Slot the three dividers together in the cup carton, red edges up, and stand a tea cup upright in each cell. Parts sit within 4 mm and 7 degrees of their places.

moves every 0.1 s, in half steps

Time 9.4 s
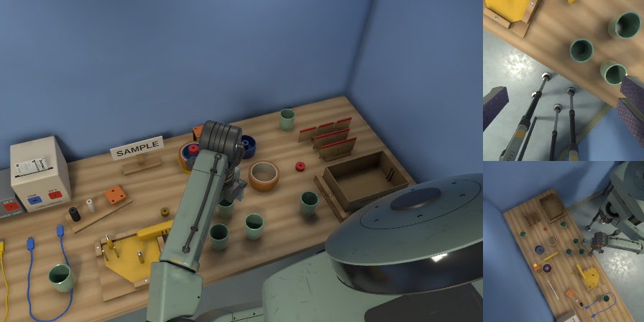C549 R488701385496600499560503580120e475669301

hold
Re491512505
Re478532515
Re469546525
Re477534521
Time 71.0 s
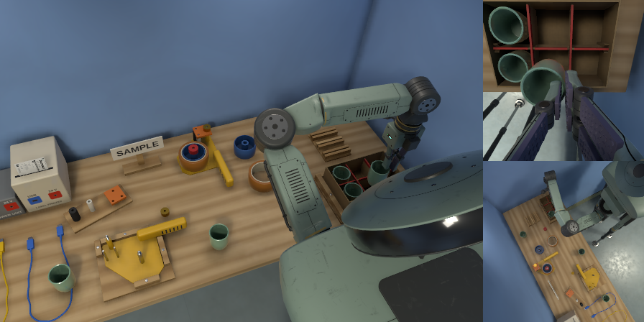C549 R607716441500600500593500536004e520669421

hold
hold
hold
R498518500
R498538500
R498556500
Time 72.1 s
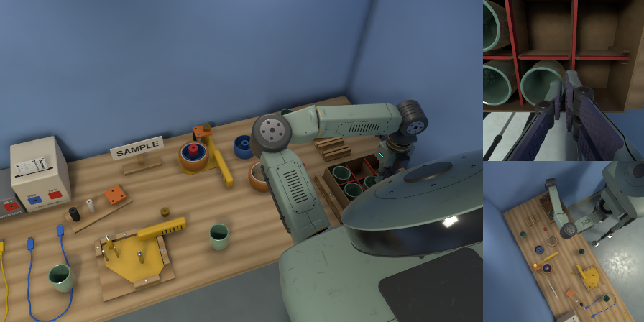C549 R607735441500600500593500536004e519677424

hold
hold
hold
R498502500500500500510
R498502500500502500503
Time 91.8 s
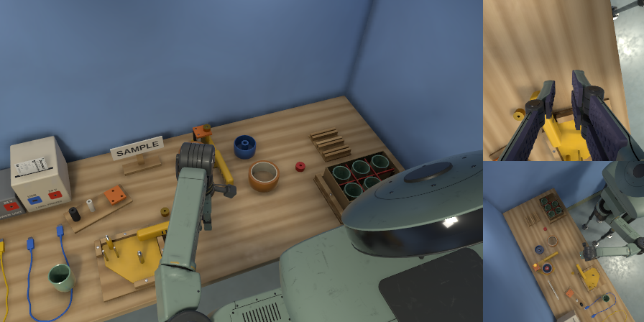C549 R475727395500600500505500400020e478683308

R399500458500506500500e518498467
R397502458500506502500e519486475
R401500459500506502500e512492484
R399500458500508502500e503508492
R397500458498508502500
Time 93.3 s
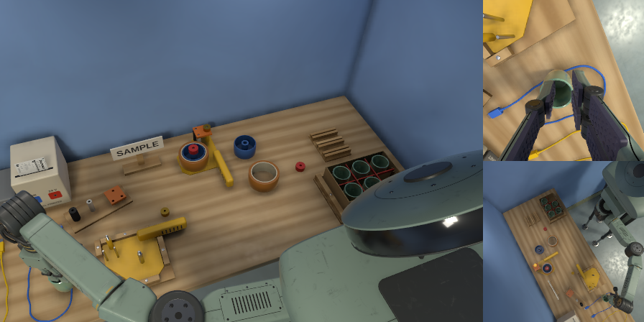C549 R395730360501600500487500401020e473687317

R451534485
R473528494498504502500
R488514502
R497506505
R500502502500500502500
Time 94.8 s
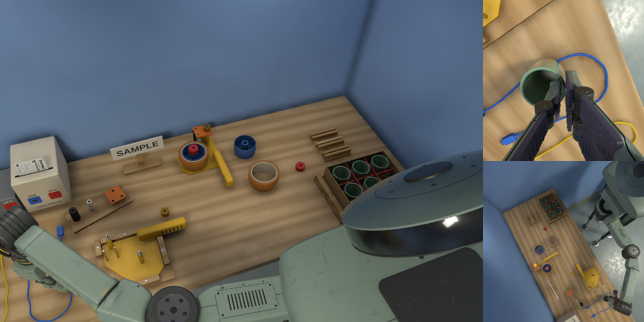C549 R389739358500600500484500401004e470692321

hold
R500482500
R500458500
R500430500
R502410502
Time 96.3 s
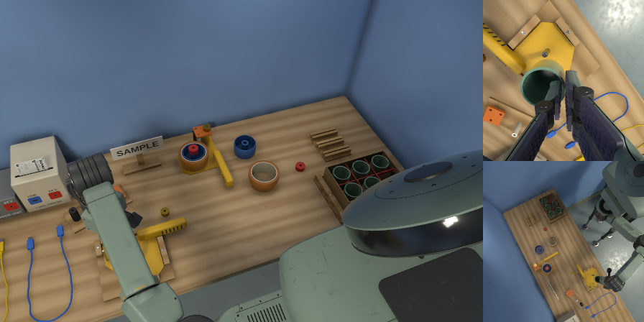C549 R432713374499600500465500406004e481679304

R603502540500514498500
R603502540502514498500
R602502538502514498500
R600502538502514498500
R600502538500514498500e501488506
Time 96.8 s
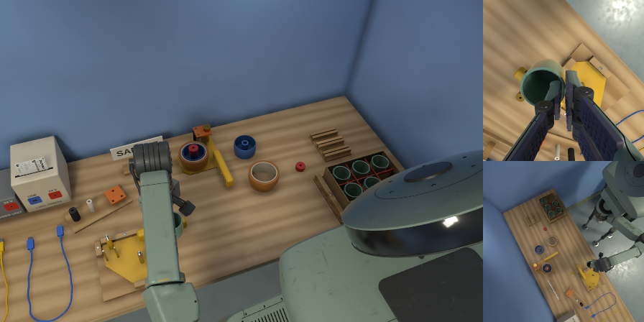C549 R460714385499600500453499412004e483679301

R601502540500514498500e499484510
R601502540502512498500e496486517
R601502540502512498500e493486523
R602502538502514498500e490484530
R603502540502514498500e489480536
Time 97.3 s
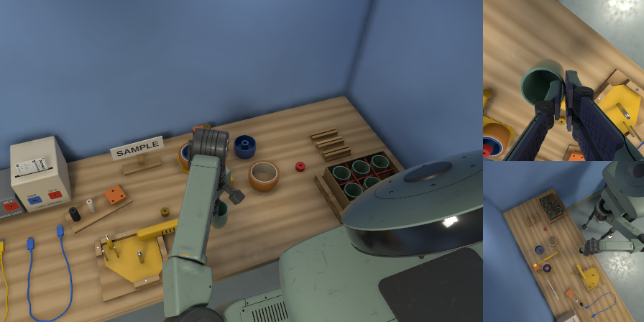C549 R487714395499600500442499418004e482674306

R601502540500514498500e488474546
R601502540499514496500e483480555
R603500540501514496500e470502571
R601500540502514498500e473498579
R603502540502514498500e475500592
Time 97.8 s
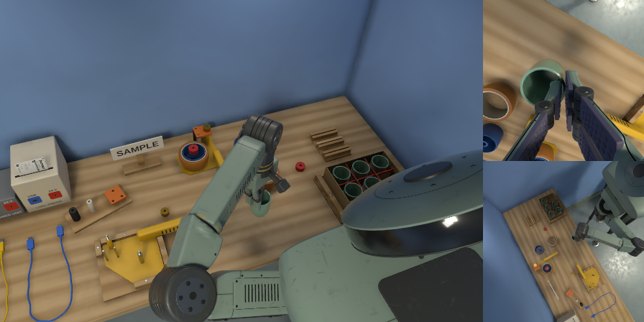C549 R514715406499600500432499426004e477669323

R603502540502514498500e480498602
R602502538500514498500e491488606
R600500538500512498500e496492616
R600500538502512498500e498510630
R603502540502514498500e509508634
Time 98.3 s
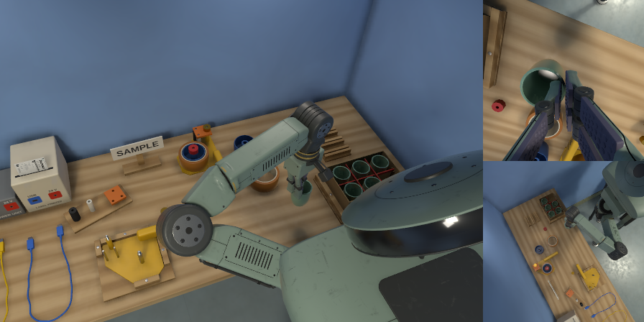C549 R542715416500600500424499436004e474668354

R601502540502514498500e524504630
R601500540502514500500e536502628
R600502538500514500500e546508629
R603502540500514498500e558508623
R600502538502514498500e565498604
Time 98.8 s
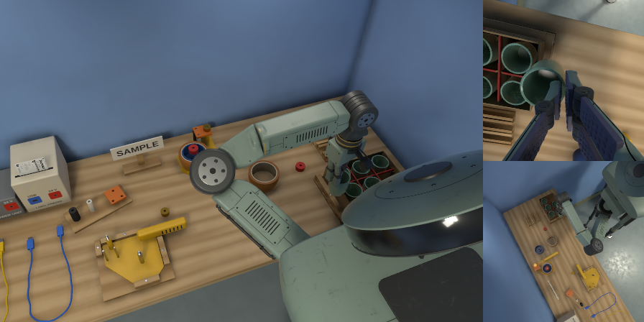C549 R570716427500600499416499446004e486669389

R602500538502514498500e573504601
R600500538502512498500e576516596
R598502539502512498500e582508583
R600502538502514500500
R598500537502514500500
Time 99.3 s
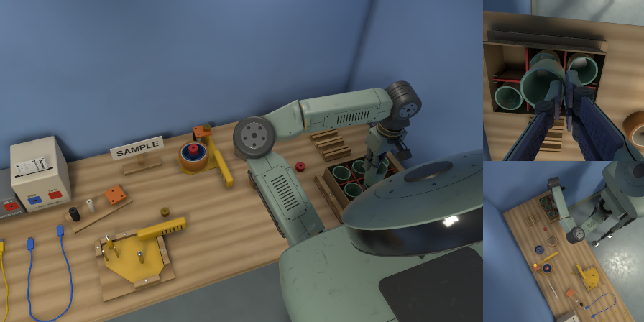C549 R597716437499600500410499457004e508669414

R590500536502512498500
R577502532502510498500
R551500521502508498500
R528500514
R513498508500502498500
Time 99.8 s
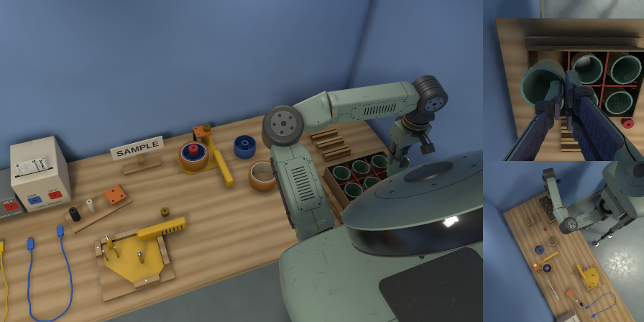C549 R612717443500600500407500464004e525669423

hold
R500500500
hold
R500502500
R498518500
R498536498
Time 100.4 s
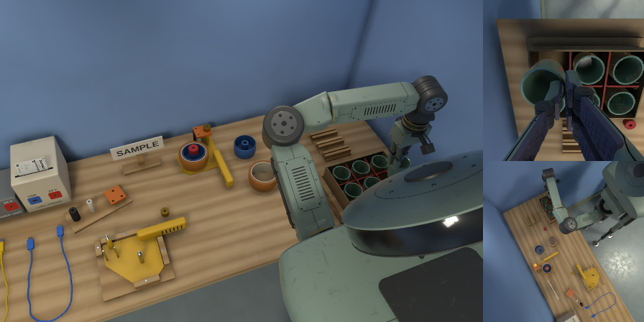C549 R612718443500600500407500464004e525670424

R498552498
R500562500
R500562500
R500554500
R500536500
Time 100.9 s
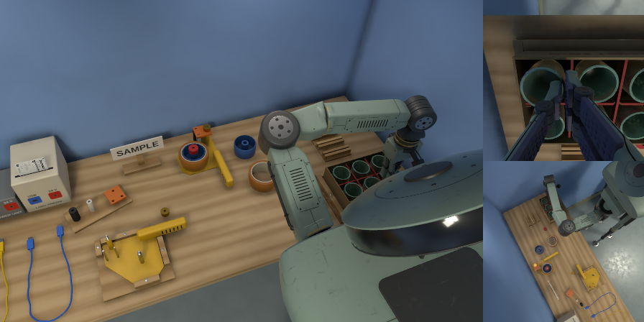C549 R612734443500600500407500464004e524676426

R500520500
hold
hold
R500502500500500500510
R500502500500500500503
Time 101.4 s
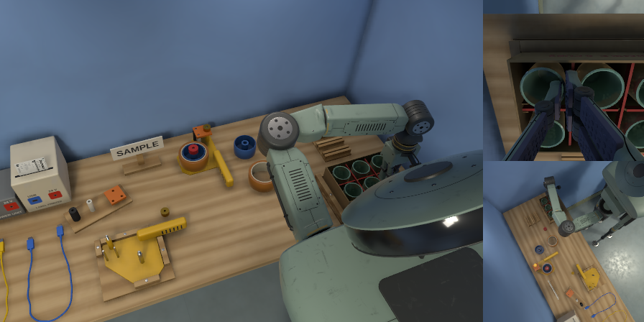C549 R612736443500600500407500464006e523677426

R500498500
R500484500
R500466500
R495446497
R489434493500500500540
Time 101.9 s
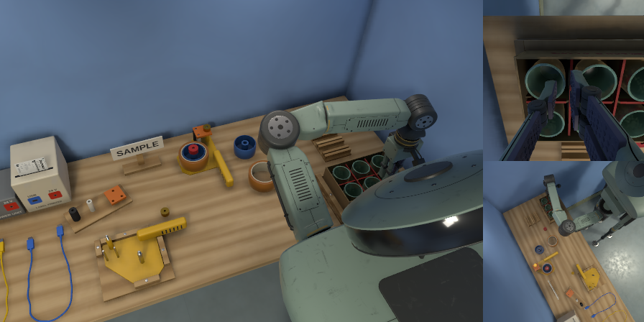C549 R612729443500600500407500464015e523675425

R482432488500500502540
R475440483500500502540
R471448480500500500540
R469454480500500500540
R475464483500500500540
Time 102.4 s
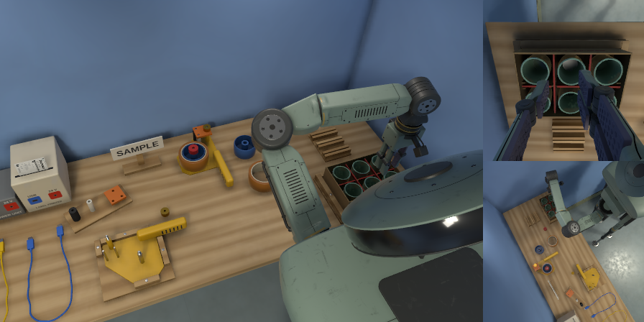C549 R605713438500600501407500464040e518668419

R482474486498500500540
R491486493498500500540
R498494498500500500540
R500500500500500502540
R500500500500500502540
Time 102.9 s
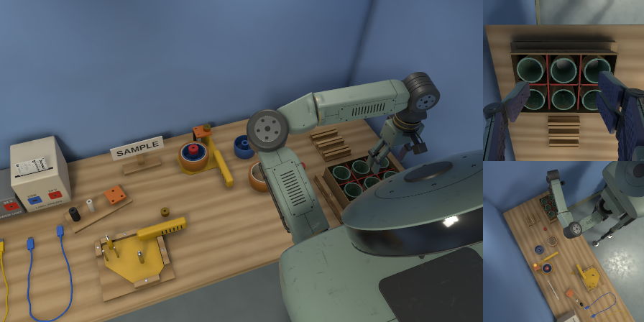C549 R603710436500600500407500464084e516666418

R500500500500500500536
hold
hold
hold
hold
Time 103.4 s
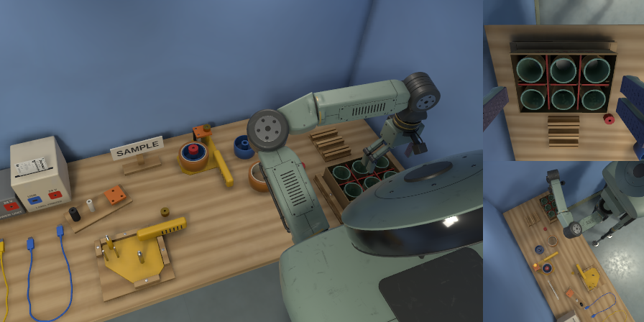C549 R603710436500600500407500464120e516666418

hold
hold
hold
hold
hold
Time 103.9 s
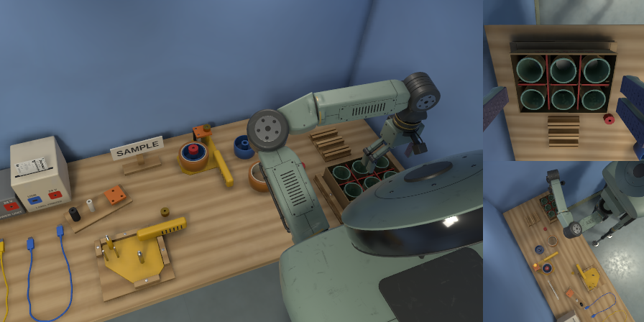C549 R603710436500600500407500464120e516666418

hold
hold
hold
hold
hold
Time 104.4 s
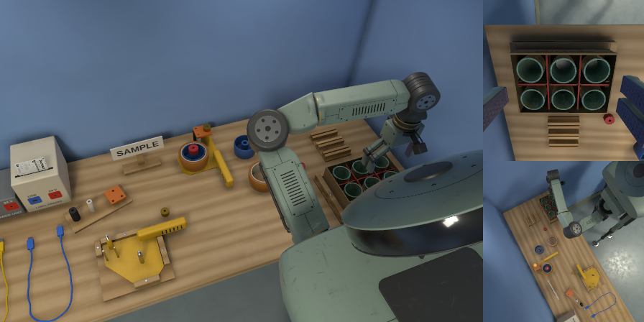C549 R603710436500600500407500464120e516666418

done
